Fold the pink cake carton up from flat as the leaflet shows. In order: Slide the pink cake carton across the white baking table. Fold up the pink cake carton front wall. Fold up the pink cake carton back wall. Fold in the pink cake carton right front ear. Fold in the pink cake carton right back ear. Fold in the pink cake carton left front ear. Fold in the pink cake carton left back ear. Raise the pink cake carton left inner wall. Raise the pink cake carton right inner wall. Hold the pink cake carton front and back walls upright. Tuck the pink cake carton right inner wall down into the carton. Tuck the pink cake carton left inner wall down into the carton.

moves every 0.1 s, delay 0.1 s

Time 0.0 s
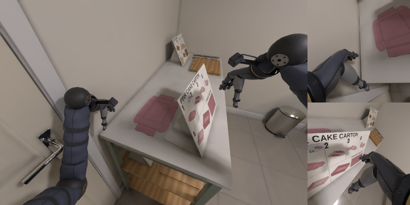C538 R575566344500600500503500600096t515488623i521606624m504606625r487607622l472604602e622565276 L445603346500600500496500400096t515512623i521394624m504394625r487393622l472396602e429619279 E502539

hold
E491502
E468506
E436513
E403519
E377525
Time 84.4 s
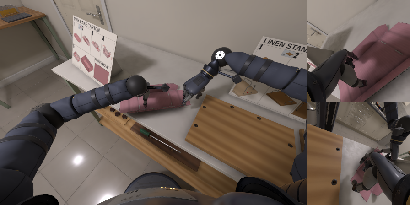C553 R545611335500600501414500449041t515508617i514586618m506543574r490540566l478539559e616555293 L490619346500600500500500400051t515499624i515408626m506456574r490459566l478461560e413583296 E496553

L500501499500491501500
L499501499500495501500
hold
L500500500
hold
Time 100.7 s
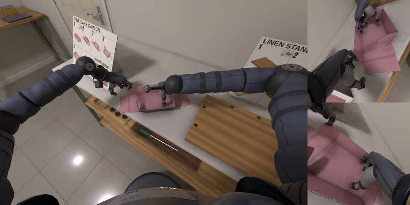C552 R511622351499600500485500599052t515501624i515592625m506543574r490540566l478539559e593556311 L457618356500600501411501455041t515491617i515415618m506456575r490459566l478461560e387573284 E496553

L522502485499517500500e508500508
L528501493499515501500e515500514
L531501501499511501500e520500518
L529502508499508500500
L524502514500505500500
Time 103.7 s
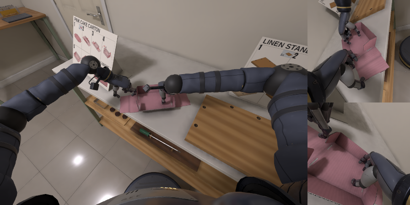C552 R511622351499600500485500599039t515512624i515589626m506543572r490541564l479539558e593556311 L462619350501600500401501486037t515489615i516418614m506456575r490459566l478461560e391574287 E496553

L491502487500499496500t500501498i500500497
Rl500500501 L491503488501500495500t500501496i500500496
L493508491i501500495
L496513494500500498500t501497496i501502498
L499516498t501496498i500503499
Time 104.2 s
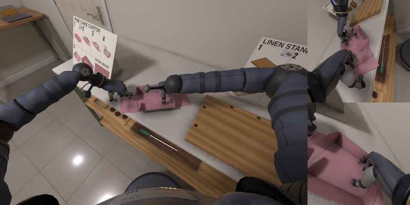C552 R511622351499600500485500599039t515513624i515589626m506543573r490541565l479539559e593556311 L458621343507600502401507485029t516484608i516423608m506456574r490459566l479461559e385576280 E496553

L501517501i500503500
L501515502t501493498i501507498m500500499r500500499l500500499
L501510502t500499500i500501500m500500501r501500500l500500501
L501506502t500496500i501504499m500500499r500500499l500500499
Lt500502501i500497501m500500501r500500501l500500501
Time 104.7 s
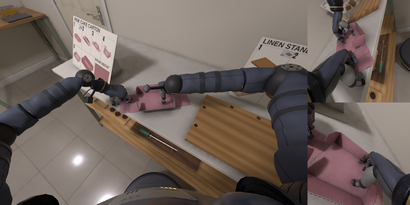C552 R511622351499600500485500599039t515513624i515589626m506543573r490541565l478539559e593556311 L458627343508600502401508485021t517478606i517429607m506456574r490459565l479461559e385579278 E496553

hold
Lt500503501i499497501
hold
L504502502t500503501
L507502502
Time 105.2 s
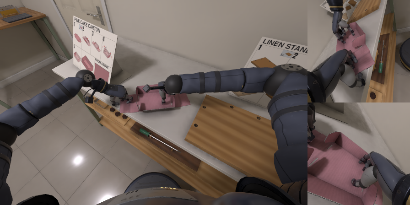C552 R511622351499600500485500599038t515513624i515589626m506543573r490541565l478539559e593556311 L459627343507600502401508485022t517479606i516427608m506456574r490460566l478461560e385579278 E496553

L508502502
L506502503499500499500
L505498502500500496500
L505492502501500493500t499498500
L507487502501500491500
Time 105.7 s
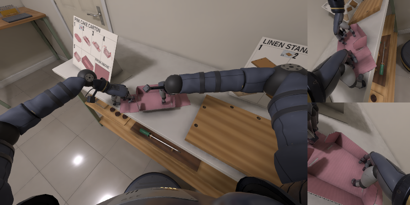C552 R511622351499600500485500599039t514512624i515589626m506543573r490541565l478539559e593556311 L461626343511599502402511485027t517483608i516427608m506456574r490460566l478461560e386580279 E496553

L509484503501500491500t499496498
L511484503501500492500t499494497
L512486503500501494500t499493497e500498502
L511493502500501496500t500493497
Lt500494498
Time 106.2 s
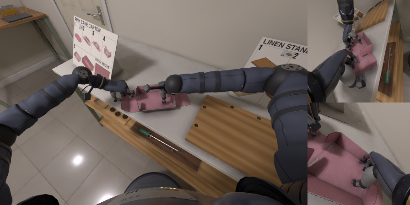C552 R511622351499600500485500599039t514513624i515589626m506543573r490541565l478539559e593555311 L464617344523597504404524486025t517481606i516427608m506456574r490460566l478461560e385579278 E496553

hold
hold
L503504502
L503504502499500500500t500499501
L497505501499500503500t500500502
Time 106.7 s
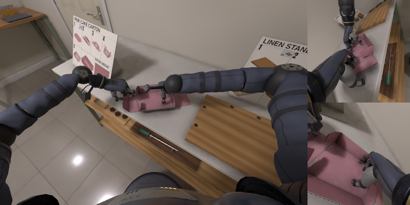C552 R511622351499600500485500599039t514513624i515589626m506543573r490541565l478539559e593555311 L465617344524597504404524486021t517477604i516427608m506456574r490460566l478461560e385579278 E496553

L489506500498500507500t500501502
L486512500498500508500t500501502
L487519500499500507500t500502501
L493521500499500505500
L501518502499500504500
